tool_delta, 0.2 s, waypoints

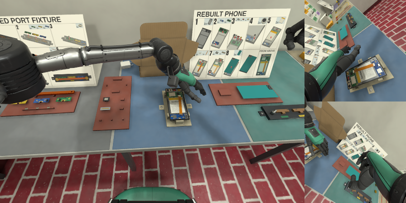R 358 205 294, 0 100 -1, -17 1 98, 24, tips 17 20 106, 16 73 108, 6 44 74, -10 40 66, -21 39 59. L 112 421 342, -7 100 -2, -99 -7 -15, 32, tips 68 -91 82, 23 -137 103, 4 -140 114, -17 -125 114, -38 -96 103. Base. Head 0 45. Camera 495, 0 80 60, 100 0 0

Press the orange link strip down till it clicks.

R500500500500500500499t500500500i500501500m500500500r500500500l500500500 L500500500500500500494t494490491i502500500m500493494r499481485l496479487 B500500500 E500499
